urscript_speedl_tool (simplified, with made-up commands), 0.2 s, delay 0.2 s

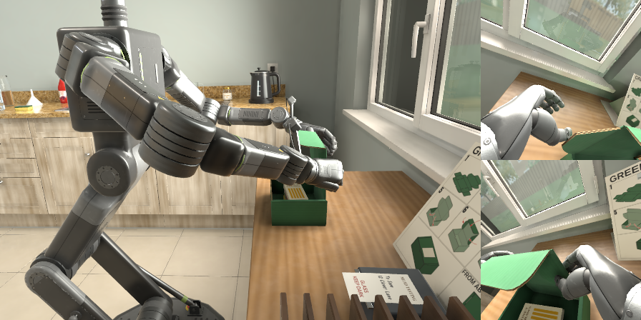R 218 311 867, 9 49 87, 100 -1 -9, 0, tips 17 42 120, 17 57 124, 3 58 125, -12 59 120, -27 55 109. L 283 308 1115, 18 50 -85, -98 0 -20, 43, tips 14 -18 125, 21 -76 126, 4 -75 125, -13 -76 122, -27 -79 109. Base. Camera 1216, -1 29 96, 100 3 0

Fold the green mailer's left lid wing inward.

right: speedl(in_tool([0.000, 0.000, 0.000, 0.00, 0.00, 0.00]), a=5)
right: rq_move(255)
right: set_thumb([0.000, 0.000, 0.000])
right: set_index([0.000, 0.000, 0.000])
right: set_middle([0.000, 0.000, 0.000])
right: set_ring([0.000, 0.000, 0.000])
right: set_little([0.000, 0.000, 0.000])
left: speedl(in_tool([0.042, 0.121, 0.076, -0.31, 0.00, 0.19]), a=5)
left: rq_move(140)
left: set_thumb([0.000, 0.000, 0.000])
left: set_index([0.000, 0.000, 0.000])
left: set_middle([0.000, 0.000, 0.000])
left: set_ring([0.000, 0.000, 0.000])
left: set_little([0.000, 0.000, 0.000])
set_base([0.000, 0.000, 0.00])
